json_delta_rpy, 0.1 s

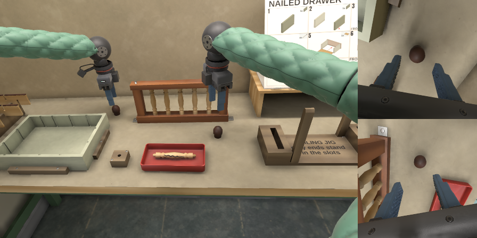R 811 -204 943, 0 0 -100, -85 -53 0, 52. L 887 228 879, 0 0 -100, 94 33 0, 54. Camera 155 -271 1360, 77 24 -59, 24 -97 -7

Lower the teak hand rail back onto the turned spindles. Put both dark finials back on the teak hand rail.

{"right": {"position": {"x": -0.8, "y": -2.0, "z": -16.5}, "rotation": {"roll": 0.0, "pitch": -0.1, "yaw": 2.0}}}
